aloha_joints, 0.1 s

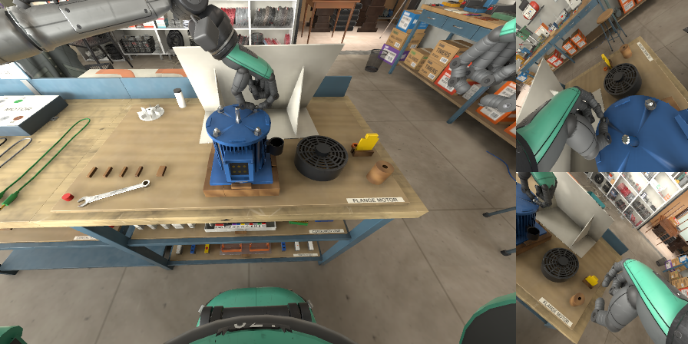R joints 139 96 -91 128 97 -89 24, 381 -332 275, 1 0 -100, 98 18 1, 11, tips 17 28 106, 18 65 107, 7 43 74, -10 40 66, -21 39 60. L joints 111 31 -91 87 115 -61 -25, 524 -13 179, 0 0 -100, -21 98 0, 1, tips 18 -35 106, 19 -58 108, 6 -43 72, -10 -40 64, -21 -39 58. Torso joints 226. Base. Head -2 43. Camera 145 -3 411, 62 -2 -78, -3 -100 0
[1.930, 0.547, -1.596, 1.521, 2.009, -1.068, -0.435, 0.01, 0.018, -0.035, 0.106, 0.019, -0.058, 0.108, 0.006, -0.043, 0.072, -0.010, -0.040, 0.064, -0.021, -0.039, 0.058, 2.421, 1.671, -1.588, 2.229, 1.686, -1.548, 0.414, 0.12, 0.017, 0.028, 0.106, 0.018, 0.065, 0.107, 0.007, 0.043, 0.074, -0.010, 0.040, 0.066, -0.021, 0.039, 0.060, 0.226, 0.000, 0.000, 0.000, -0.034, 0.749]

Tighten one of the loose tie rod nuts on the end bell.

[1.921, 0.540, -1.588, 1.506, 2.020, -1.081, -0.465, 0.03, 0.017, -0.033, 0.106, 0.018, -0.060, 0.108, 0.006, -0.044, 0.073, -0.010, -0.040, 0.066, -0.021, -0.039, 0.059, 2.421, 1.670, -1.589, 2.228, 1.686, -1.547, 0.413, 0.11, 0.017, 0.028, 0.106, 0.018, 0.065, 0.107, 0.007, 0.043, 0.074, -0.010, 0.040, 0.066, -0.020, 0.039, 0.059, 0.226, 0.000, 0.000, 0.000, -0.033, 0.749]
